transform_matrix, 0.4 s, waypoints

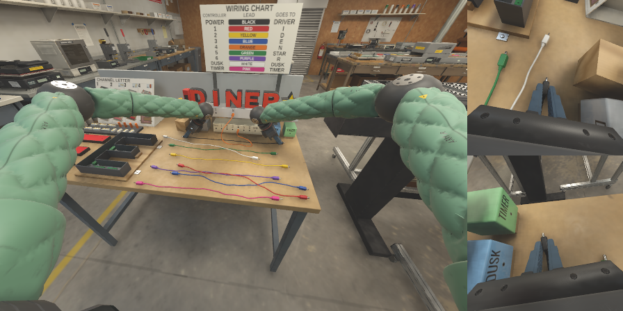R 921 -138 879, 11 -64 -76, -99 -17 0, 12. L 912 406 880, 2 64 -77, 100 -3 -1, 12. Base. Head 8 38. Camera 152 15 1371, 77 11 -63, 14 -99 0
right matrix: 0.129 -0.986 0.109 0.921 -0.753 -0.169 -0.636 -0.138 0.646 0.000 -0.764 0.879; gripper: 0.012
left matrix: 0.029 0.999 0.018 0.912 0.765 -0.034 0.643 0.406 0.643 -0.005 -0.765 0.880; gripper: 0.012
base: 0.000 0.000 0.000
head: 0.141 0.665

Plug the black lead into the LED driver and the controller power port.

right matrix: 0.252 -0.940 0.229 0.810 -0.722 -0.340 -0.603 -0.122 0.645 -0.013 -0.764 0.962; gripper: 0.000
left matrix: 0.155 0.972 0.176 0.801 0.754 -0.231 0.614 0.392 0.638 0.038 -0.769 0.963; gripper: 0.000
